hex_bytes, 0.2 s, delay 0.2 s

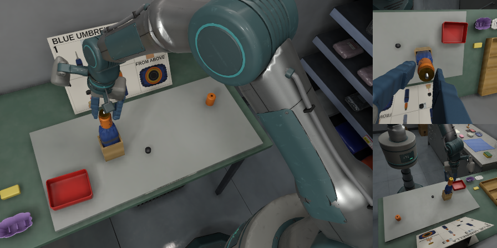R -170 733 467, -19 98 -2, -98 -19 -8, 41. Base. Camera 1015, 10 85 52, 99 -12 0

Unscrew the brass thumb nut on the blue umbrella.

7A87F47F87F7706CA08C3800800800
